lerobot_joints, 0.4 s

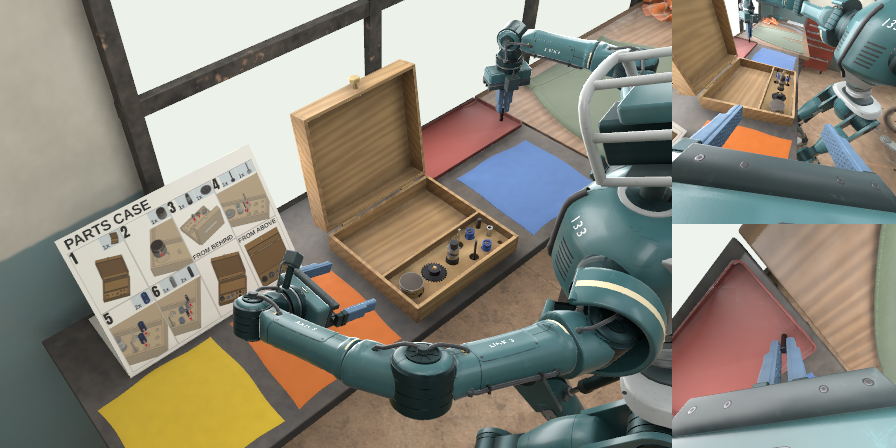R joints 103 82 -104 75 -88 90 -134, 405 -591 850, -1 0 -100, -80 -60 0, 9. L joints 110 50 -124 66 -5 98 -106, 469 245 981, -38 -85 -37, -91 41 0, 110. Torso joints 274. Base. Camera 99 956 1907, 34 -63 -69, -90 -43 -5
{"right_j1.pos": 103.4, "right_j2.pos": 82.2, "right_j3.pos": -104.0, "right_j4.pos": 75.2, "right_j5.pos": -88.1, "right_j6.pos": 90.1, "right_j7.pos": -134.2, "right_grip.pos": 8, "left_j1.pos": 109.6, "left_j2.pos": 50.0, "left_j3.pos": -123.7, "left_j4.pos": 65.8, "left_j5.pos": -5.1, "left_j6.pos": 98.3, "left_j7.pos": -105.7, "left_grip.pos": 100, "t1.pos": 273.9, "forward.pos": 0.0, "left.pos": 0.0, "turn_left.pos": 0.0}

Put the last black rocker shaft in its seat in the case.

{"right_j1.pos": 107.5, "right_j2.pos": 83.1, "right_j3.pos": -100.0, "right_j4.pos": 78.9, "right_j5.pos": -89.4, "right_j6.pos": 97.8, "right_j7.pos": -131.3, "right_grip.pos": 0, "left_j1.pos": 109.6, "left_j2.pos": 50.0, "left_j3.pos": -123.7, "left_j4.pos": 65.8, "left_j5.pos": -5.1, "left_j6.pos": 98.3, "left_j7.pos": -105.7, "left_grip.pos": 100, "t1.pos": 274.0, "forward.pos": -0.1, "left.pos": -0.1, "turn_left.pos": 0.0}
